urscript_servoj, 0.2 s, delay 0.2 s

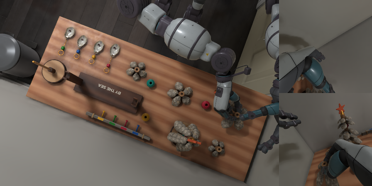R joints 49 1 -73 93 -18 -58 125, 591 394 105, 25 80 -55, 95 -30 0, 7, tips 21 38 153, 24 76 155, 9 54 86. L joints 14 23 18 129 24 -57 104, 657 393 333, 83 -54 -14, -49 -82 30, 119, tips 21 14 152, 30 -130 154, 6 -130 154. Torso joints 524. Base. Camera 730 10 1166, -7 -3 -100, -36 93 0
servoj([0.8511, 0.0104, -1.2782, 1.6205, -0.3170, -1.0203, 2.1844]) # right
rq_move(240) # right
set_thumb([0.021, 0.038, 0.153]) # right
set_index([0.024, 0.076, 0.155]) # right
set_middle([0.009, 0.054, 0.086]) # right
servoj([0.2381, 0.3976, 0.3177, 2.2595, 0.4156, -0.9933, 1.8178]) # left
rq_move(0) # left
set_thumb([0.021, 0.014, 0.152]) # left
set_index([0.030, -0.130, 0.154]) # left
set_middle([0.006, -0.130, 0.154]) # left
set_torso([0.524])
set_base([0.000, 0.000, 0.0000])

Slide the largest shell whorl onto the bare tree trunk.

servoj([0.8526, 0.1302, -1.2159, 1.8630, -0.2671, -1.1916, 2.1445]) # right
rq_move(255) # right
set_thumb([0.022, 0.048, 0.150]) # right
set_index([0.026, 0.066, 0.152]) # right
set_middle([0.009, 0.054, 0.080]) # right
servoj([0.2373, 0.3970, 0.3170, 2.2592, 0.4140, -0.9939, 1.8178]) # left
set_base([0.000, 0.000, -0.0001])
